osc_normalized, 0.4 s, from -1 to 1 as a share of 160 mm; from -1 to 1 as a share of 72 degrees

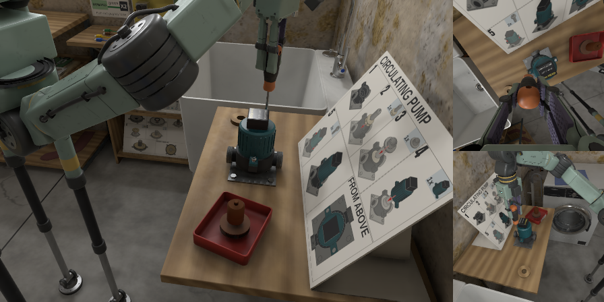R 611 298 250, -1 0 -100, -21 -98 0, 31. Base. Camera 790 -364 511, -31 74 -60, 92 40 2

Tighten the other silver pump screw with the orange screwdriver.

[0.184, -0.068, -0.025, -0.002, 0.000, 0.682, 0.64, 0.000, 0.000, 0.000]
